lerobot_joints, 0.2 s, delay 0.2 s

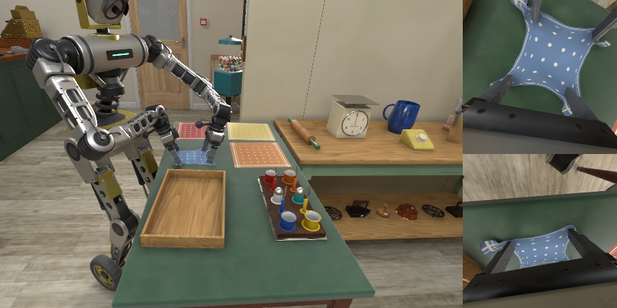R joints 39 10 -91 109 22 -84 55, 273 82 16, 27 24 -93, -66 76 0, 108. L joints 40 37 -60 91 71 -88 -93, 382 151 15, -23 -22 -95, -68 73 0, 105. Torso joints 428. Base. Camera 909 -700 543, -38 80 -46, 89 45 4
{"right_j1.pos": 39.4, "right_j2.pos": 9.9, "right_j3.pos": -90.8, "right_j4.pos": 109.0, "right_j5.pos": 22.2, "right_j6.pos": -84.3, "right_j7.pos": 55.3, "right_grip.pos": 98, "left_j1.pos": 40.3, "left_j2.pos": 37.0, "left_j3.pos": -59.5, "left_j4.pos": 91.4, "left_j5.pos": 71.0, "left_j6.pos": -87.9, "left_j7.pos": -93.1, "left_grip.pos": 95, "t1.pos": 427.6, "forward.pos": 0.0, "left.pos": 0.0, "turn_left.pos": 0.0}

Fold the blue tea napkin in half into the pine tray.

{"right_j1.pos": 38.9, "right_j2.pos": 13.2, "right_j3.pos": -91.0, "right_j4.pos": 107.6, "right_j5.pos": 24.7, "right_j6.pos": -81.9, "right_j7.pos": 53.3, "right_grip.pos": 99, "left_j1.pos": 38.9, "left_j2.pos": 37.0, "left_j3.pos": -60.3, "left_j4.pos": 89.4, "left_j5.pos": 69.5, "left_j6.pos": -85.6, "left_j7.pos": -95.0, "left_grip.pos": 96, "t1.pos": 424.9, "forward.pos": 0.0, "left.pos": 0.1, "turn_left.pos": 0.0}
